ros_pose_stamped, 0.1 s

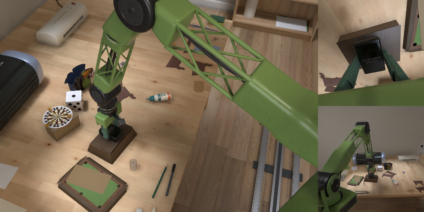R 877 203 73, 0 0 -100, -32 95 0, 60. Camera 109 617 1146, 51 -45 -73, -65 -76 1
pose: {position: {x: 0.8771, y: 0.2027, z: 0.0731}, orientation: {x: 0.160, y: -0.987, z: -0.001, w: 0.000}}
gripper: {position: 0.0595}

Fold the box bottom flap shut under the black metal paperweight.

pose: {position: {x: 0.8771, y: 0.2027, z: 0.0701}, orientation: {x: 0.160, y: -0.987, z: -0.001, w: 0.000}}
gripper: {position: 0.0497}
